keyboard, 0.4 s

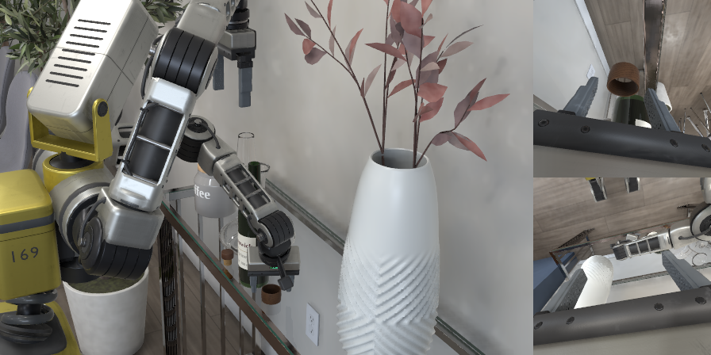R -63 390 1314, 0 100 0, -44 0 90, 110. L 18 874 1419, -3 91 42, -100 0 -6, 68. Camera 1627, 0 39 92, 100 -1 0

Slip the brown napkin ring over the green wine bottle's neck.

L> f15 w2
